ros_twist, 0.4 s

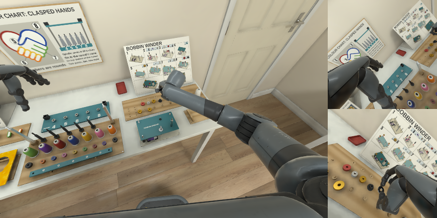R 683 -58 62, -1 0 -100, 97 24 -1, 7, tips 17 29 108, 25 60 109, 6 44 65, -13 41 59. L 480 400 324, 0 1 -100, -100 -1 0, 96, tips 17 13 122, 29 -106 123, 6 -107 125, -18 -107 121. Base. Head -5 52. Camera 126 -6 646, 61 -5 -79, -9 -100 0

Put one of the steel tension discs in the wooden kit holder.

right_twist: {linear: {x: 0.055, y: -0.006, z: -0.127}, angular: {x: 0.00, y: 0.00, z: 0.00}}
right_gripper: {position: 0.000}
right_thumb: {thumb_x: 0.000, thumb_y: 0.000, thumb_z: 0.000}
right_index: {index_x: 0.000, index_y: 0.000, index_z: 0.000}
right_middle: {middle_x: 0.000, middle_y: 0.000, middle_z: 0.000}
right_ring: {ring_x: 0.000, ring_y: 0.000, ring_z: 0.000}
left_twist: {linear: {x: 0.000, y: 0.000, z: 0.000}, angular: {x: 0.00, y: 0.00, z: 0.00}}
left_gripper: {position: 0.096}
left_thumb: {thumb_x: 0.000, thumb_y: 0.000, thumb_z: 0.000}
left_index: {index_x: 0.000, index_y: 0.000, index_z: 0.000}
left_middle: {middle_x: 0.000, middle_y: 0.000, middle_z: 0.000}
left_ring: {ring_x: 0.000, ring_y: 0.000, ring_z: 0.000}
cmd_vel: {linear: {x: 0.000, y: 0.000}, angular: {z: 0.000}}
head: {pan: 0.00, tilt: 0.00}
